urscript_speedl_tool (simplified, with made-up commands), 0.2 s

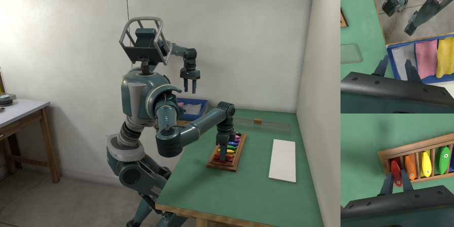R 211 610 1063, 0 100 -1, 36 1 93, 22. L 102 469 1574, 0 100 -1, -76 0 66, 45. Base. Camera 658, -1 36 93, 100 3 0

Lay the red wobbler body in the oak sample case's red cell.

right: speedl(in_tool([0.001, 0.003, 0.018, 0.04, 0.00, 0.00]), a=5)
right: rq_move(210)
left: speedl(in_tool([0.000, 0.000, 0.000, 0.00, 0.00, 0.00]), a=5)
left: rq_move(150)
set_base([0.000, 0.000, 0.00])
